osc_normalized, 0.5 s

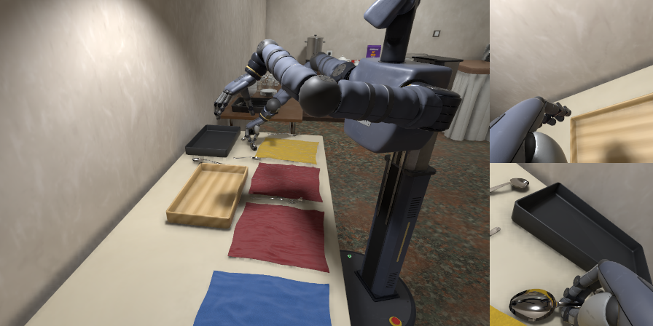R 387 -553 827, 2 6 -100, 94 -35 0, 0, tips 15 42 124, 24 52 125, 6 52 125, -10 40 65, -21 39 59. L 547 -72 1130, 0 0 -100, -100 0 0, 96, tips 15 12 123, 21 -106 124, 4 -106 125, -13 -107 122, -28 -104 102. Base. Camera 685 865 1409, -16 -88 -44, -98 18 -1

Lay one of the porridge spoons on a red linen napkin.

[0.002, -0.004, 0.127, 0.000, 0.000, 0.000, 0.99, -0.005, 0.002, 0.002, 0.002, -0.011, 0.001, -0.004, -0.012, -0.001, 0.000, -0.004, -0.026, 0.003, -0.005, -0.026, 0.000, 0.000, 0.000, 0.000, 0.000, 0.000, -1.00, 0.000, 0.000, 0.000, 0.000, 0.000, 0.000, 0.000, 0.000, 0.000, 0.000, 0.000, 0.000, 0.000, 0.000, 0.000, 0.000, 0.000, 0.000]
